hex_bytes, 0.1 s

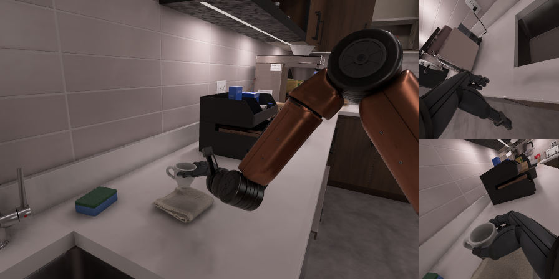R -53 268 618, -88 24 41, 43 2 90, 54, tips 13 9 105, 17 76 107, 3 74 105, -11 73 102. L -83 262 -142, 0 100 0, 96 0 28, 81, tips 13 10 103, 18 -89 104, 3 -89 105, -11 -90 102. Camera 372, 1 28 96, 100 -3 0

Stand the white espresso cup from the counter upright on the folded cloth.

7AA7C57E8800800800855800800800800800800800800800800800800800800800800800800000800800800800800800800800800800800800
